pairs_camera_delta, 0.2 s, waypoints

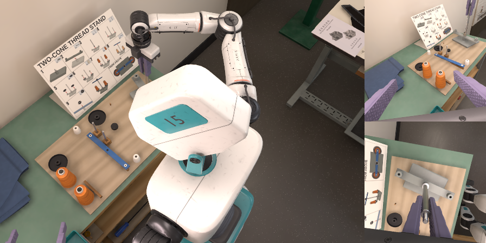R -145 -201 1346, -2 49 87, 77 56 -30, 15. L -415 319 980, -13 -47 87, 99 -13 8, 128. Base. Camera 1334, 1 -48 -88

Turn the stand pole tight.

R: position x=-1 y=-3 z=+1 rotation rx=+0.4 ry=+6.1 rz=+11.1 grip=+10 | L: position x=+0 y=+0 z=+0 | base forward=+0 left=+0 turn_left=+0.0
